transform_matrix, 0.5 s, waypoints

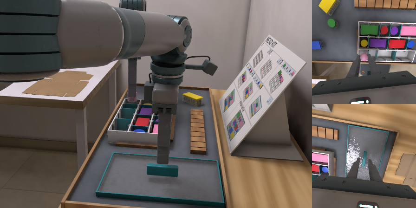R 589 -141 864, 0 0 -100, 6 -100 0, 32. L 440 225 876, 0 0 -100, 22 -97 0, 29. Camera 658 -803 1228, -13 93 -35, 99 15 4
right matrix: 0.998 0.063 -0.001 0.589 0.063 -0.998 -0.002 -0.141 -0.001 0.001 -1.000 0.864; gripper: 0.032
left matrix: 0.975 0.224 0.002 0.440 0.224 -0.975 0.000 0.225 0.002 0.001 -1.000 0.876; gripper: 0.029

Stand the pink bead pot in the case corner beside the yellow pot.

right matrix: 0.998 0.063 -0.001 0.589 0.063 -0.998 -0.001 -0.140 -0.001 0.001 -1.000 0.863
left matrix: 0.974 0.225 -0.002 0.439 0.225 -0.974 0.000 0.226 -0.002 0.000 -1.000 0.852; gripper: 0.040
